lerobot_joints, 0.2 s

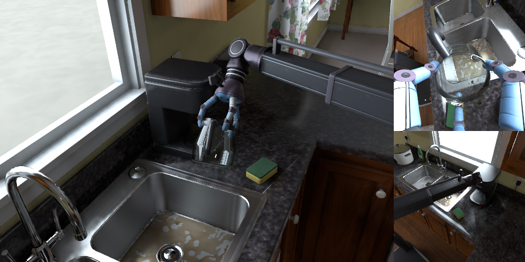R joints -67 200 200 44 -106 34, 206 775 1140, -72 1 -69, 54 63 -55, 91, tips 0 -49 146, 48 31 147, -49 26 147. Torso joints 831. Camera -589 401 1705, 73 41 -55, 46 -89 -6
{"j1.pos": -66.6, "j2.pos": 200.2, "j3.pos": 200.2, "j4.pos": 43.8, "j5.pos": -106.0, "j6.pos": 34.1, "grip.pos": 64, "thumb_x.pos": 0.0, "thumb_y.pos": -49.0, "thumb_z.pos": 146.0, "index_x.pos": 48.0, "index_y.pos": 30.5, "index_z.pos": 146.8, "middle_x.pos": -48.7, "middle_y.pos": 25.7, "middle_z.pos": 146.7, "t1.pos": 831.4}

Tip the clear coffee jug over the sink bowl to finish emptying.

{"j1.pos": -66.7, "j2.pos": 201.4, "j3.pos": 201.4, "j4.pos": 35.0, "j5.pos": -106.4, "j6.pos": 24.3, "grip.pos": 54, "thumb_x.pos": 0.0, "thumb_y.pos": -12.0, "thumb_z.pos": 135.0, "index_x.pos": -1.2, "index_y.pos": -0.7, "index_z.pos": 126.0, "middle_x.pos": 2.3, "middle_y.pos": -0.3, "middle_z.pos": 125.7, "t1.pos": 831.6}
